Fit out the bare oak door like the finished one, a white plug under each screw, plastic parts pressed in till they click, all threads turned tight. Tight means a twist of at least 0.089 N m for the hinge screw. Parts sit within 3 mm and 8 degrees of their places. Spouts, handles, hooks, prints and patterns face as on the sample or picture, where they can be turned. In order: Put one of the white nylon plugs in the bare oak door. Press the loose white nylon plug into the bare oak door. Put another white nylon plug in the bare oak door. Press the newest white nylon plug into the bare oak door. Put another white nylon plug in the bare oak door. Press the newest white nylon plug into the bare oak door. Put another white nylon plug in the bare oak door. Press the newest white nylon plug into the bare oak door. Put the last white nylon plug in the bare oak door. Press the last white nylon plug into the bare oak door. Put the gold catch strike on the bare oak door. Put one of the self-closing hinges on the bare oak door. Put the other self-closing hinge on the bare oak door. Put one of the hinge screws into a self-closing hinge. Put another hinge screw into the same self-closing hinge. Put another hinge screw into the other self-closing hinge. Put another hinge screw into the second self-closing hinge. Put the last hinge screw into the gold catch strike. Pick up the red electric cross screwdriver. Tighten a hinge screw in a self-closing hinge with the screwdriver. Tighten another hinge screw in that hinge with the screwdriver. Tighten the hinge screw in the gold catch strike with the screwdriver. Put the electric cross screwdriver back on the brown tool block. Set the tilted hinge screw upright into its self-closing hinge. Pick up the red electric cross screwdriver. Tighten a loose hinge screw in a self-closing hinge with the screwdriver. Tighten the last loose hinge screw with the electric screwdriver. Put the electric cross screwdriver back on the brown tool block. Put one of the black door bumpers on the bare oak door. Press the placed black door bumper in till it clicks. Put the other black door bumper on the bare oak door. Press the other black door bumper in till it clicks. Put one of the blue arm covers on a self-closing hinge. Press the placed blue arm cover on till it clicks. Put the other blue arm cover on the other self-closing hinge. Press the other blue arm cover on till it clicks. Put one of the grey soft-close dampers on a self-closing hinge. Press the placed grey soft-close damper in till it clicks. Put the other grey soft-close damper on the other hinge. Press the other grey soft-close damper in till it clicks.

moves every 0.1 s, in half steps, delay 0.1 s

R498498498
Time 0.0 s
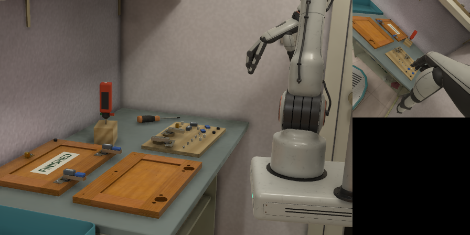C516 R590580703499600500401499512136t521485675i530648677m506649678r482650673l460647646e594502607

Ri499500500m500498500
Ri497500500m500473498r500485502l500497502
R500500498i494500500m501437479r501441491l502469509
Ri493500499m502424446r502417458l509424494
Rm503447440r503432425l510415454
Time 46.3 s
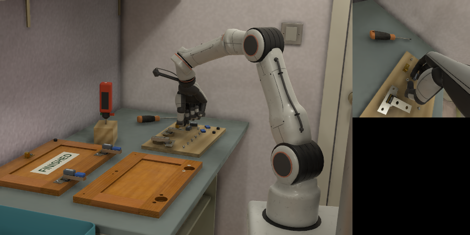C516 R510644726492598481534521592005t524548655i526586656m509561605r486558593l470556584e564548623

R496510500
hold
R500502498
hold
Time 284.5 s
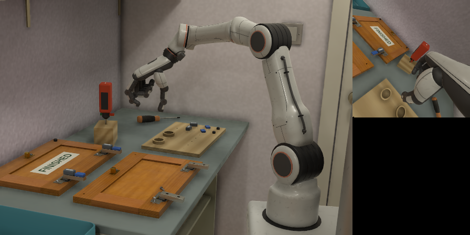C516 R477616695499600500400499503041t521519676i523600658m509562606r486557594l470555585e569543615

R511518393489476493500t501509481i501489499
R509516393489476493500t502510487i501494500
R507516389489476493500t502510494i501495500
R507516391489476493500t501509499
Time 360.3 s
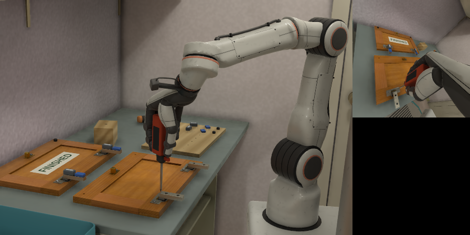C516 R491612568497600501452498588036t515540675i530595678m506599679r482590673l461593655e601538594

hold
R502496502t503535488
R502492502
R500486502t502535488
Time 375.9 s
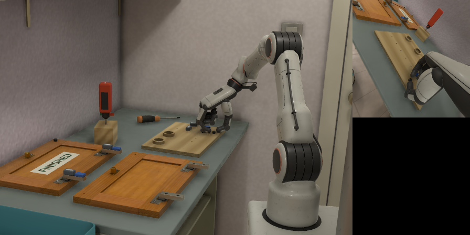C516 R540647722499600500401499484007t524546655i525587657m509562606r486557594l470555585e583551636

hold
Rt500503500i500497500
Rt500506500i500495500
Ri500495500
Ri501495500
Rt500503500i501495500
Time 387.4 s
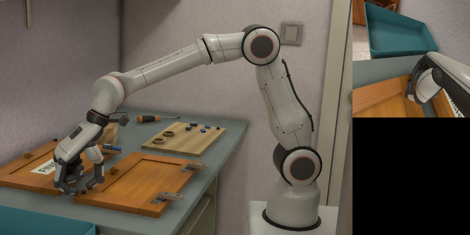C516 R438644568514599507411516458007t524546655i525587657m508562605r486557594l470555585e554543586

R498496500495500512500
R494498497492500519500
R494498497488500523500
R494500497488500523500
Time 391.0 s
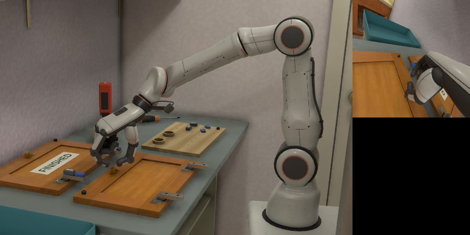C516 R456638601491599495409490460007t524546654i525587657m508562605r486557594l470555585e578537590

R562500593502502496500
R560502593501502494500
R560502591501502494500
R560500591502502496500
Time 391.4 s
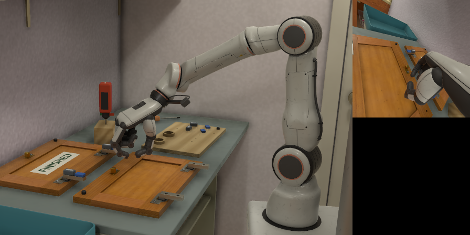C516 R469638621492600496408491462007t524546654i525587657m508562605r486557594l470555585e582537590

R562500593502502496500
R560500593501502494500
R560500593503502494500
R560500593504502496500
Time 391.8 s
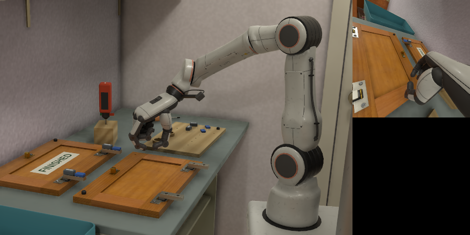C516 R480638638493600496407492463007t524546654i525587657m508562605r486557594l470555585e582537592

R560500593502504496500
R560500595
R560502593502502496500
R560502593501502494500
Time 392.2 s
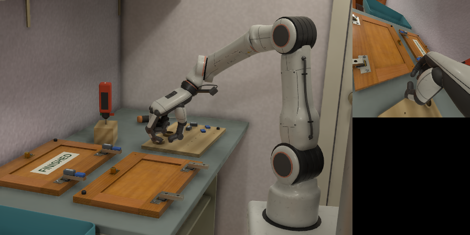C516 R494638661494600497406493465007t524546654i525587657m508562605r486557594l470555585e580538598

R560500591501502494500
R560500591502502496500
R560500591502502496500
R560500593502504496500
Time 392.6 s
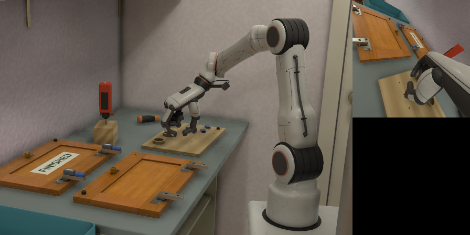C516 R507638681495600497406494467007t524546654i525587657m508562605r486557594l470555585e578540608

R560500593
R560502591502502496500
R560502593504502496500
R560500591
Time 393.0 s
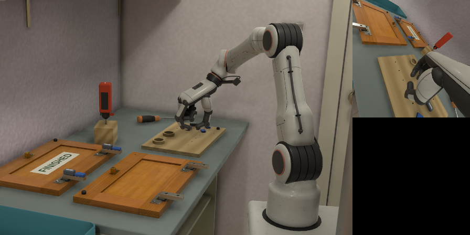C516 R518638698496600498405496469007t524546654i525587657m508562605r486557594l470555585e578544621

R560498589502502496500
R560500589502504496500
R558500589
R558500587502502498500
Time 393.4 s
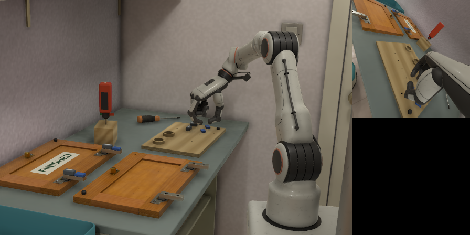C516 R533638721498600499404498471007t524546654i525587657m508562605r486557594l470555585e580552635

R553500582502504498500
R544504567
R532514547504502498500
R516522527
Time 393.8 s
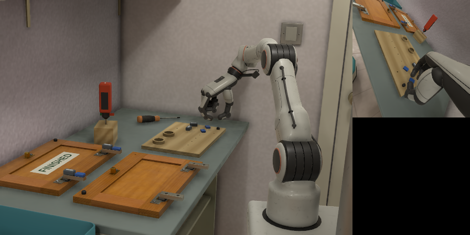C516 R543638737498600499404498472007t524546654i525587657m508562605r486557594l470555585e583563649

R505526510502500498500
R500522500
hold
R500500498
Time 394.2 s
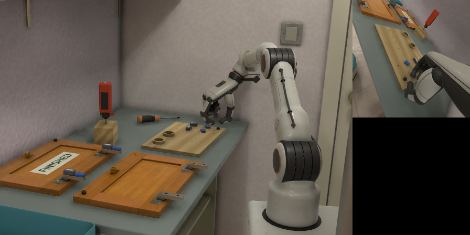C516 R545644740499600499404499473007t524546654i525587657m508562605r486557594l470555585e583566653

hold
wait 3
R498498496
hold
hold
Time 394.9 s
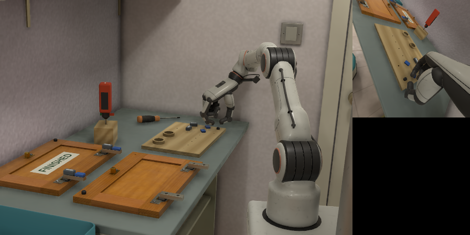C516 R544644740499600500404499473007t524546654i525587657m508562605r486557594l470555585e583566652

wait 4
R501500492
R503504488
R505508484
R507512483
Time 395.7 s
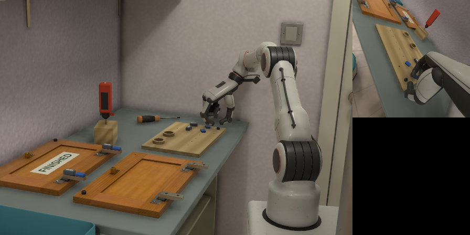C516 R544644739499600500404499473007t524546654i525587657m508562605r486557594l470555585e583565651

R505512488
R503508492
R500506496
R500500498
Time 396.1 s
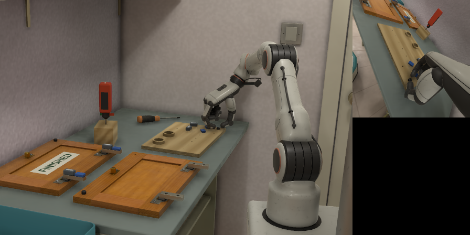C516 R546647736499600500404499473007t524546654i525587657m508562605r486557594l470555585e584563650

hold
hold
Rt500505500i500494499
hold
Ri500495500
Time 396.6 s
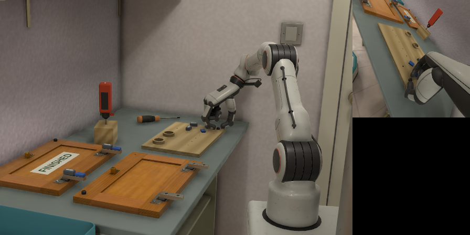C516 R546647736499600500404499473006t524547654i525586657m508562605r486557594l470555585e584563650

Rt500503500i501495500
Ri501495500
Rt500503500i501495500
Rt500499500i500499499
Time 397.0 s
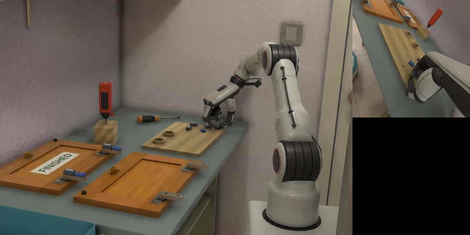C516 R546647736499600500404499473000t524552655i526580657m509562605r486557594l470555585e584563650

Rt500501499i500498498m500500498r500501497l500500498
Rm500500496r500500496l501501496
Rt500502499i500497499m500500495r500500496
Rm500500496r500501496l501501497
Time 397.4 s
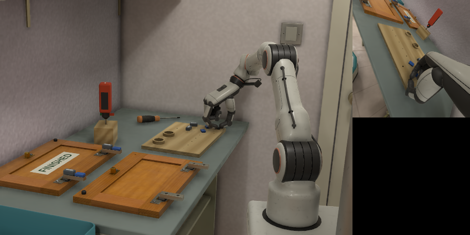C516 R546647736499600500404499473000t524552654i526580656m509562603r486557591l470556582e584563650

Rm500500496l500501497
Rt501502499r500501497
hold
R500496498
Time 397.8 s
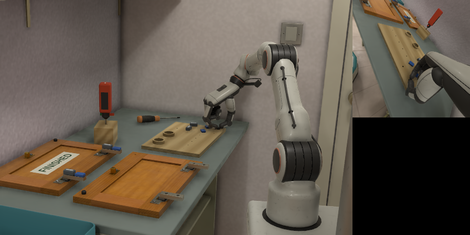C516 R545647736499600500404499473000t524552654i526579657m509562598r486558587l470557578e584563650

R500492498
R500488498
R500484498
R500482498
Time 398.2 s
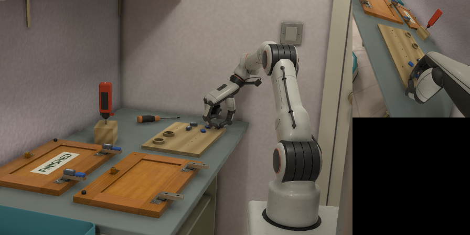C516 R545646736499600500404499473000t524551655i526579657m509562597r486558587l470557578e584563649

R498478496
R491476491500502500500
R482478479500504498500
R469488467500506498500
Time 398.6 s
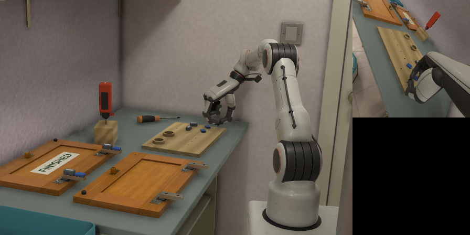C516 R545641735499600500404499473000t524551655i526579657m509562597r486558587l470557578e583561648

R456496452500510498500
R440498437500514496500
R434496427500516496500
R427498422500516498500
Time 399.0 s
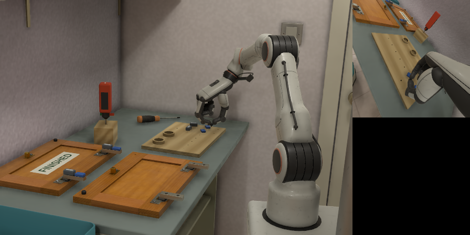C516 R536640726502600499402502480000t524551655i526579657m509562597r486558587l470557578e581554638

R425498418500516498500
R423498418500516496500
R425496420500518496500
R425498420500518498500
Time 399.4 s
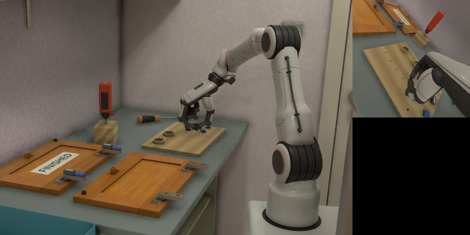C516 R520641708505600498400505493000t525551655i526579657m509562597r486558587l470557578e577545623

R425498418500516498500
R427498420500516496500
R425496418500516498500
R425496418500516498500
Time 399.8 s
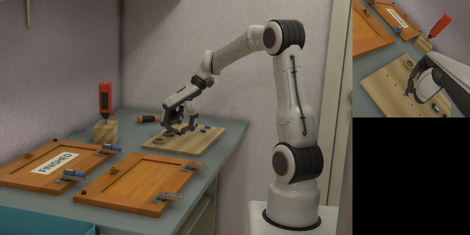C516 R506641693508600497400508504000t525551655i526579657m509562597r486558587l470557578e576541610

R425498418500518498500
R425498420502518496500
R425498420502516496500
R425498422500516498500
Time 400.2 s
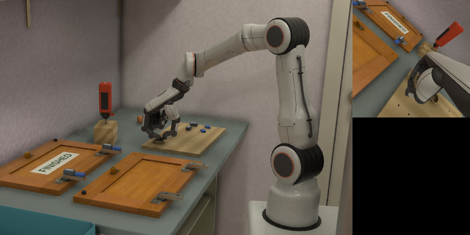C516 R490641676511599496402512517000t525551655i526579657m509562597r486558587l470557578e576539601

R434498429500516498500
R445498438500512498500
R458500453500510500500
R469502467500508500500
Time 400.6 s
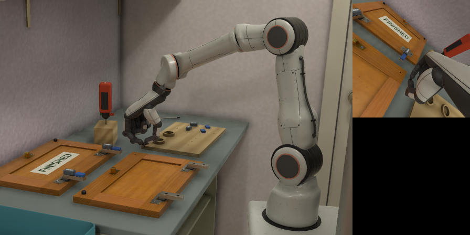C516 R474641658515599495406516530000t525551655i526579657m509562597r486558587l470557578e574538597

R482506479
R493512493
R500512498
hold
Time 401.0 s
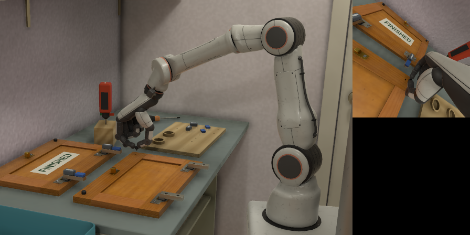C516 R469642653515599495407516533000t525551655i526579657m509562597r486558586l470557578e573539597

hold
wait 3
R502500500
hold
hold
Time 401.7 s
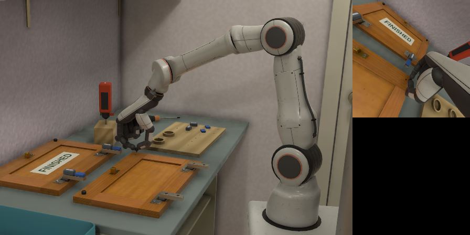C516 R469643653515599494407516533000t525551655i526579657m509562597r486558586l470557578e572539597

R502498500
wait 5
R499500494
R497500490
R497500486
R497500488
